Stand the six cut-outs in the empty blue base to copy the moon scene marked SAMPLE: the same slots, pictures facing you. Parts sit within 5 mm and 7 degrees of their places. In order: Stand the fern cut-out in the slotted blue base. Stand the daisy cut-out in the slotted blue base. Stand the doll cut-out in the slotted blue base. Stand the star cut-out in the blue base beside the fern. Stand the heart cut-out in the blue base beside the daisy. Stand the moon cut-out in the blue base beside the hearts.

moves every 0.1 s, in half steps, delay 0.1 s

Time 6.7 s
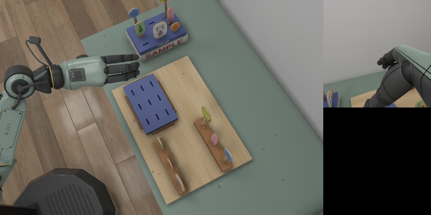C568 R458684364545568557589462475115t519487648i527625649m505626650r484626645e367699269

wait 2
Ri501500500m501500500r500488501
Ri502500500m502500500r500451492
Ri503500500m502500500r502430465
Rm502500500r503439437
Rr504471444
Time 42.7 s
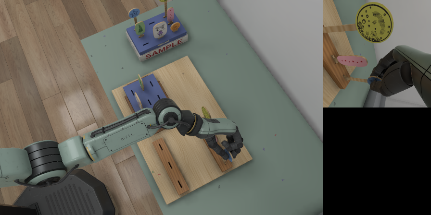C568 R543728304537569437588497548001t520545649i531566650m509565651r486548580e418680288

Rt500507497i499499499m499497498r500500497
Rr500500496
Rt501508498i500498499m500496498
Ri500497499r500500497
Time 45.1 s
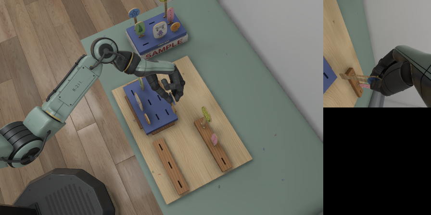C568 R498715350537569437588496548000t520546649i531566650m508565650r486550572e397686302

R446496587
R446498585
R448502583
R455510570
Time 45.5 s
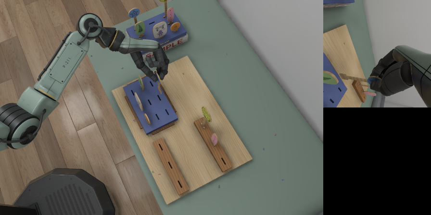C568 R484715372537568437588496548000t520546649i531566650m508565650r486550572e395679316

R465520554
R479530531
R493534513
R500524502
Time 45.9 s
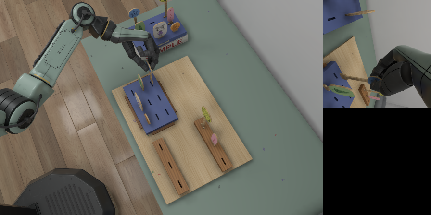C568 R479720379537568437588496548000t520546649i531566650m508565650r486550572e394676321

hold
hold
hold
R500502498500498502500
R500504498497498504500
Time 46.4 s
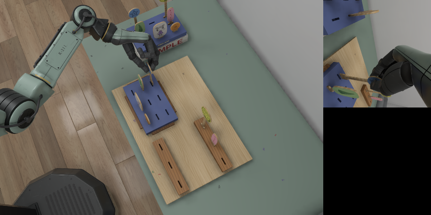C568 R479722380537569437588497548000t520546649i531566650m508565650r486550572e394675322

hold
hold
hold
R500502500
R500506498
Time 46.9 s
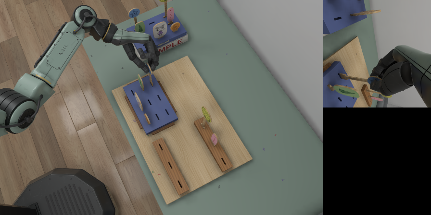C568 R479722379536568437587498549000t520546649i531566650m508565650r486550572e394675322

R500510498
R500510500
R500506500
hold
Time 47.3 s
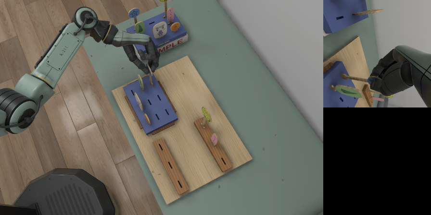C568 R479724379536568437587499549000t520546649i531566650m508565650r486550572e394675322

hold
hold
R500506500
R500512500
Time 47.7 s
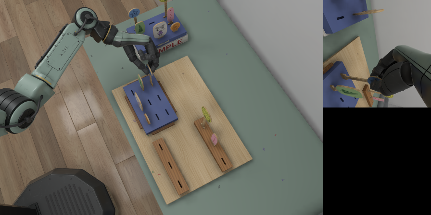C568 R479725379536569437587498549000t520546649i531566650m508565650r486550572e394675322

R500512500
R500508500
R500504500
hold
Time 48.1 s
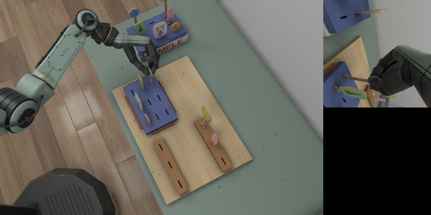C568 R479727379536568437587498549000t520546649i531566650m508565650r486550572e394675322

hold
Rt500503499i499498499m500498499
Rt499500500i500499500m500499500
Rt500499500i500501500m500501500
hold
Rt500499500i500502500m500502500
Ri500502500m500502500
Rt500495500i500505500m500505500
Rt500495500i500505500m500506500r500499504
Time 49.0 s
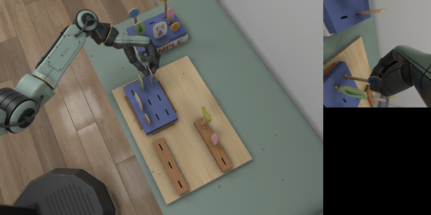C568 R479727379536568437587498549005t519544649i531568650m508568650r486550572e394675322

Rt500496499r500499506
Rm500502500r500499506
Rr500500504
hold
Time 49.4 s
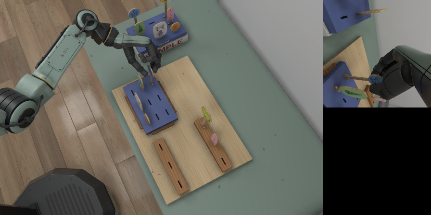C568 R479727379536568437587498549014t519540649i531572650m508573650r486548577e394675322

hold
Rr500500501
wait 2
R506480489
R513462476504500503500
R527460459513500507500
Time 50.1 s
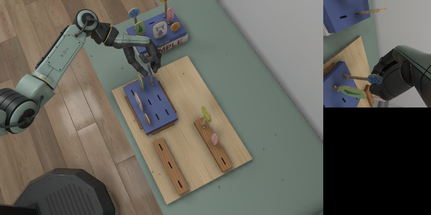C568 R480725378537568437587498549014t519540648i531573650m508573650r486548580e394676321

R540462445520500510500i500501500
R549468439524502513500t500498500i500503500m500502499
R554476437526502513500
R554480437528500514500t500498500m500502500
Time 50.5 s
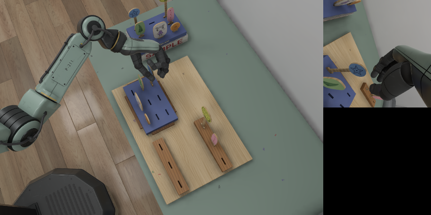C568 R487717368531579447587498548015t519539648i531574650m508573650r486548580e396682310

R553482439530500514500
R551484441532502515500
R550486445532502515500
R550488447530500514500
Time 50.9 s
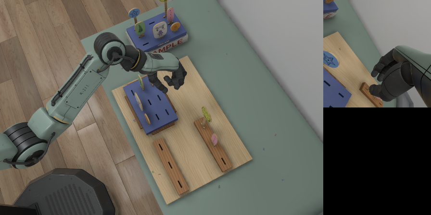C568 R499714355521592467588497548019t519537648i531575650m508575650r486548580e402685299

R548488446530500514500
R548488444530502514500
R548490444530502514500
R550492445532500515500
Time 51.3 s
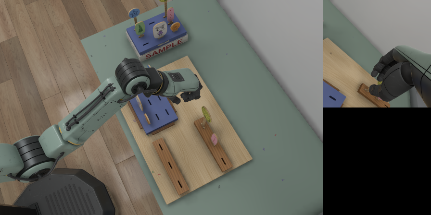C568 R509711344510599490589496546019t519537648i531575650m508575650r486548580e409684290

R550492445532500515500
R550496445529502516500
R552498443530502514500
R555500440532500515500
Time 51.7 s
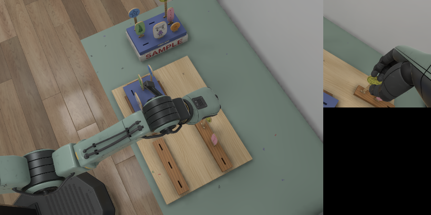C568 R520710333498599513589496545019t519537648i531575650m508575650r486548580e419681282

R556506436532500515500
R551518441528502512500
R540532455522502511500
R522546474517502508500
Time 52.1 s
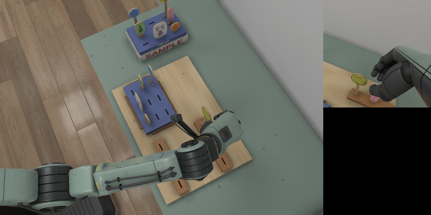C568 R531711321487592536590495544019t519537648i531575650m508575650r486548580e429675272

R508554489511502504500
R500542498505502503500
R500518500502500500500
hold
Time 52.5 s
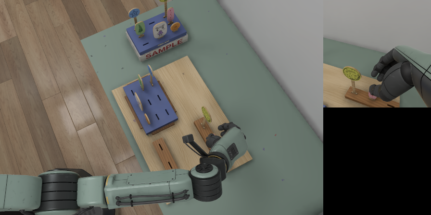C568 R534721317483588545590496543019t519537648i531575650m508575650r486548580e433672268

hold
hold
hold
R503518505
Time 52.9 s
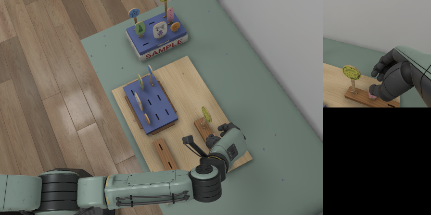C568 R534722317483588545590496543019t519537648i531575650m508575650r486548580e433672268

R507538507
R505548505
R502548500t500501500i500498500m500498500
R500542500i500499500m500499500
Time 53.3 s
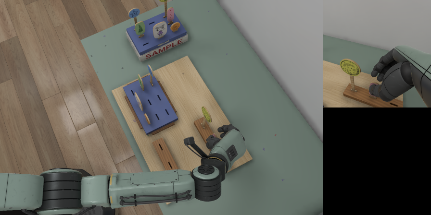C568 R535730318482588545590496543019t519537648i531575650m508575650r486548580e435670269

R500534498t501505499i500498499m500498499r500500498
R500520500t500502500i500498500m500498500r501500500
R500506500t500502500m500498500
Rt500502500i500498500m500498500r500500497
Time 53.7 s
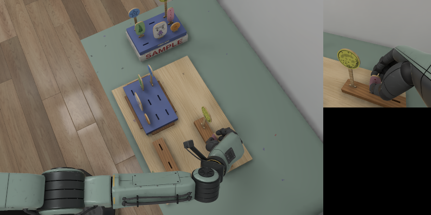C568 R535736318483588545590496543013t520540648i531573650m508573650r487548579e437668269

Rt500501500i500499500m500498500r500500501
Rt500503500i500496500m500495500
Rt500503500i500496500
Ri500495500m500495500
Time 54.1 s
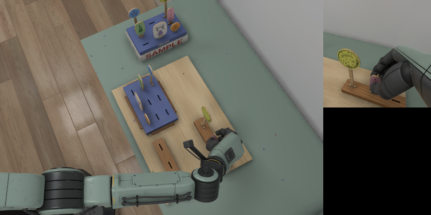C568 R535736318483588545590496543008t520542648i531570650m508569650r487548580e437668269

Rt500503500i500495500m500495500
Rt500503500i500495500m500495500
Rt500499500i500495500m500499500
Rt500502499i499499499m500499499r500500499
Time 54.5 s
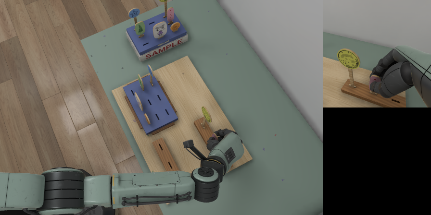C568 R535736318483588545590496543001t520544649i531565650m508564650r487548580e437668269

Rt500505498m500498498r500500496
hold
Rt501506499i500499500r500500496
Ri500498500m499497499r500500497
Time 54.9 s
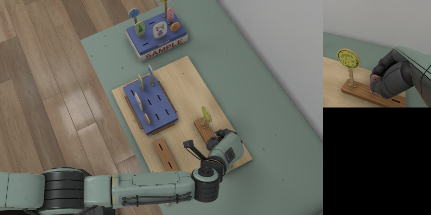C568 R535736318483588545590496543001t520545648i530565649m509564650r487548576e437668269

Rt500504499r500500497
R500496500r500501497
R500480500
R498464500
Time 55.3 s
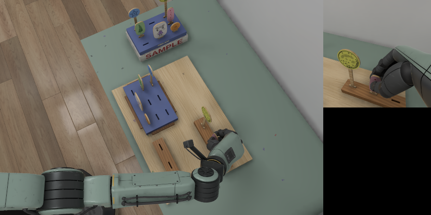C568 R535734318483588545590496543001t519545648i531565650m508564650r487549572e436669269

R488460500r499501499
R474468497
R454480497
R434492495
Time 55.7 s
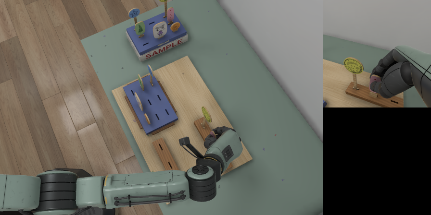C568 R530727318483588545590495543001t519545648i531565650m508564650r486550571e428676268

R418498510
R410498531
R410498549
R414500560
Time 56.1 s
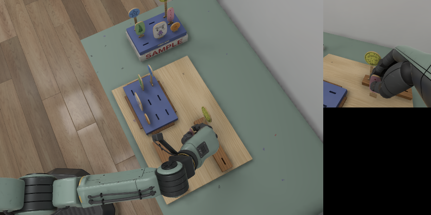C568 R513726322484588545590495542001t519545648i531565650m508564650r486550571e414686269

R419500565
R423500566
R428502561
R434506556
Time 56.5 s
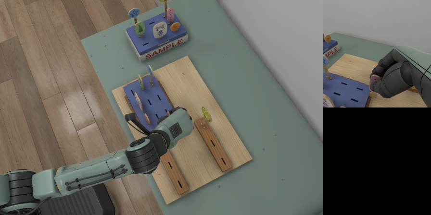C568 R495726336484588544590495543001t519545648i531565650m508564650r486550571e399693272

R453512541
R472520525
R490516510
R498508502
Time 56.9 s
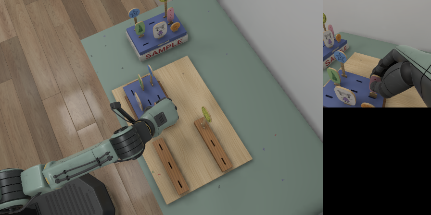C568 R486729344483588544590496543001t519545648i531565650m508564650r486550571e391695273

hold
hold
R500502500502498498500
R500506500505496497500
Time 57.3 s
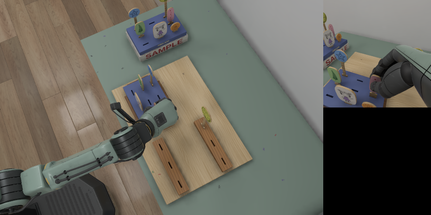C568 R486730344483588545590495543001t519545648i531565650m508564650r486550571e390695273

hold
hold
hold
R502502502500498500500
R502506502
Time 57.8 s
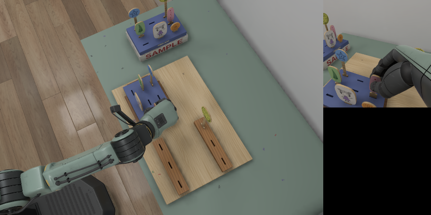C568 R486730344483587546589493545001t519545648i531565650m508564650r486550571e390695272

R500510500
R500510498
R500506500
hold
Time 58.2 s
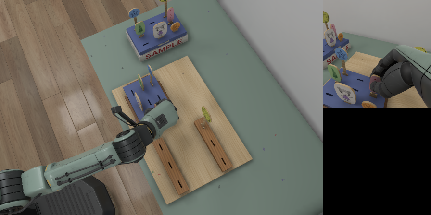C568 R487732344483587546589494545001t519545648i531565650m508564650r486550571e390695272

hold
hold
R500506500
R500512500
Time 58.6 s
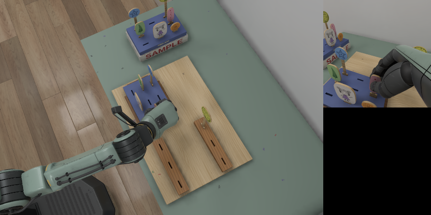C568 R487733344483587546589493545001t519545648i531565650m508564650r486550571e390695272

R500512500t500505499m500498500
R500510500
hold
hold
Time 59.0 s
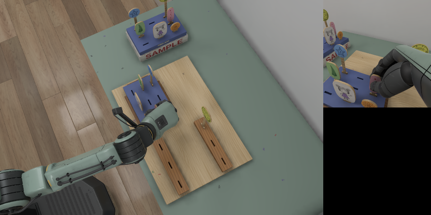C568 R487735344483587546589494545001t519545648i531565650m508564651r486550571e390695272

hold
R500502500t500502499m500499499
Rt500499500i500499500m500499500
Ri500501500m500501500
hold
Rt500499500i500502500m500502500
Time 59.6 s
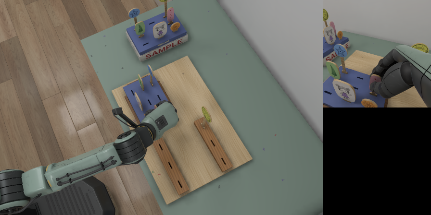C568 R486735344483587546589494545003t519544649i531566650m508565651r486550571e390695272

Ri500502500m500502500
Rt500495500i500505500m500505500
Ri500506500m500507500r500499504
Rt500497500m500506499r500499506
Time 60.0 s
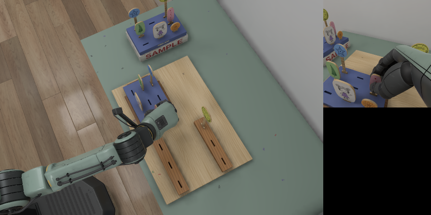C568 R486735344483587546589494545009t519541649i531569650m508569651r486550572e390695272

Rr500499506
Rr500499504
hold
Rr500500502
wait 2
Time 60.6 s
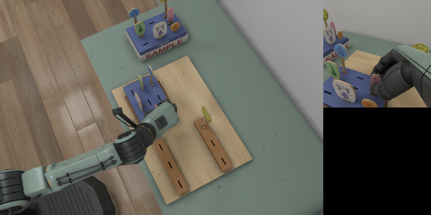C568 R487735344483587546589494545015t519539649i531573650m508573650r486549580e390695272

R507480487
R517458477502500502500
R539444471507500504500
R563440470511500506500t500498500i500502500m500502500
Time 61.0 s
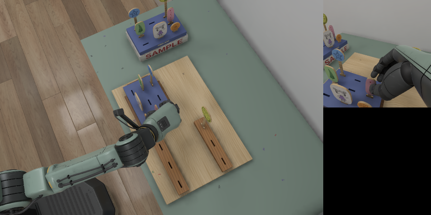C568 R491727340482586548589493545015t519539649i531573650m508573650r486549580e394694272

R582440476514502511500
R591444484518502512500
R595448487518502510500
R592452488516502509500
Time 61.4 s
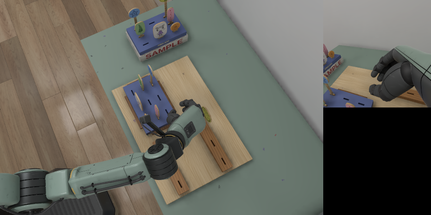C568 R507716337476578558590495544019t519537649i531575650m508575650r486549580e409688272

R587456491514502509500
R579464492511502506500
R558484495507502504500
R533504497
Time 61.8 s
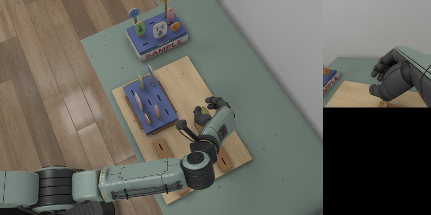C568 R526707335472570566590497543019t519537649i531575650m508575650r486549580e429675271

R515508499
hold
hold
R498502502500502500500
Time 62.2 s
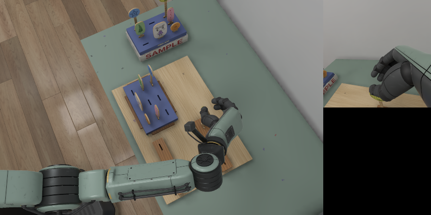C568 R529708335472569566591496542019t519537649i531575650m508575650r486549580e434671271

hold
R500500500
R500502500
R495516495
R491534492
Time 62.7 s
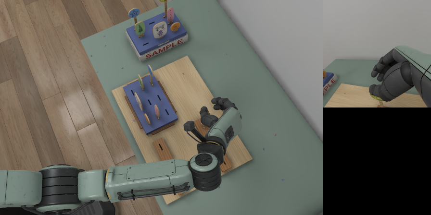C568 R529708335472569567591497542019t519537649i531575650m508575650r486549580e433672271

R495546495
R498550500t500502500i500497500m500499500
R500544500i500498500
R500534500t501505499i500497499m500498499r501500498
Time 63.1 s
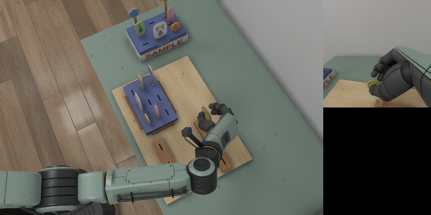C568 R528719334472569567591497542017t519538649i531574650m508575650r486549580e433672271

R500518500t500502500i500499500m500498500r501499500
Rt500502500i500498500m500499500r500500499
Rt500503500i500498500m500499500r500500497
Rt500501500m500498500r500500501
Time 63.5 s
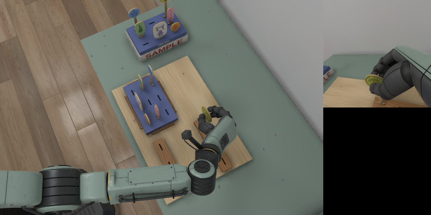C568 R528722334472569567591496542013t520541648i531572650m508573649r487548579e434671271

R500502500t500504500i500496500m500496500
Ri500495500
Rt500503500i500495500m500496500
Rt500504500i500495500m500496500
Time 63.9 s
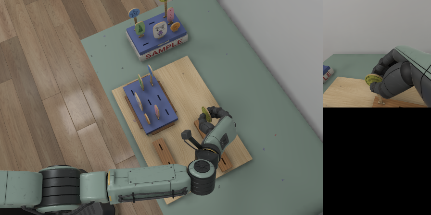C568 R528722334472569567591497542006t520544648i531568650m508570650r487548580e434671271

Rt500499500i500499500m500496500
Rm500496500
Rm500495500
Rt500505499i499496499m500500499r500500499
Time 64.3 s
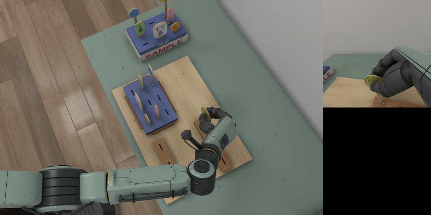C568 R528722334472569567591496542003t520544649i531565650m508566650r487548580e434671271

Rt500508498r500500496
Rm500501499
Rr500500496
Rt500505499i499496499m500498500r500500497
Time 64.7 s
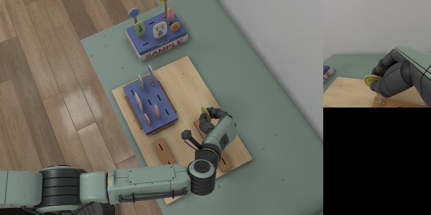C568 R528722334472569567591497542001t520545648i531565650m508566649r487548577e434671271

Rr500500497
hold
R500496500r500501498
R500482500
R498466502
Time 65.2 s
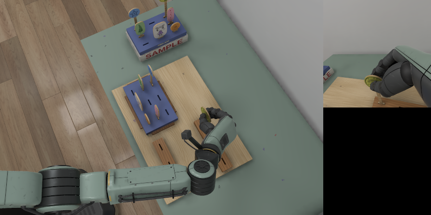C568 R528721334472569567591497542001t519545649i531564650m508565650r487549573e433672271

R489460506t501506498m500499499r500501499
R475466511
R451478521
R430488531
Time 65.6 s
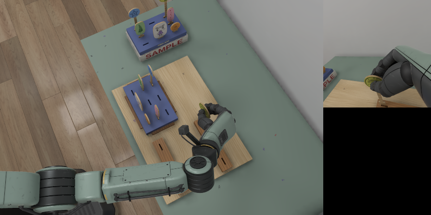C568 R525714335473569566591496541001t519545649i530564650m508566650r487550572e429675271

R417494538
R410496539
R415500536
R426506532
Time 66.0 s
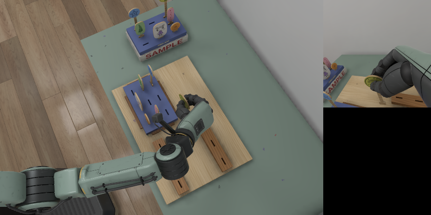C568 R508712342473570566591496541001t519545649i530564650m508566649r487550571e413686273

R451514523
R473520511
R491514504
hold
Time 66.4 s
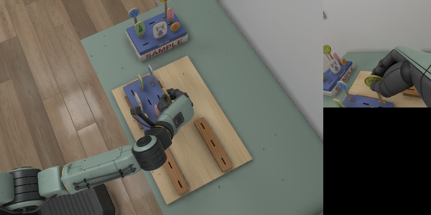C568 R496715347473570566591496541001t519545649i530564650m508566649r487550571e403691273

R500500500
hold
hold
R502504498501506506500
R503508496500512510500
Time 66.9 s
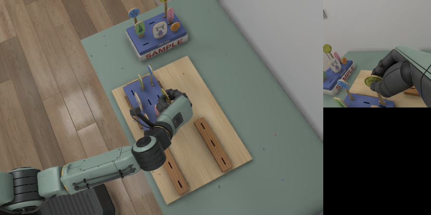C568 R495716348472569567591496542001t519545649i530564650m508566649r487550571e403691273

R500506498500510508500
R500500500500504502500
R500498500
hold
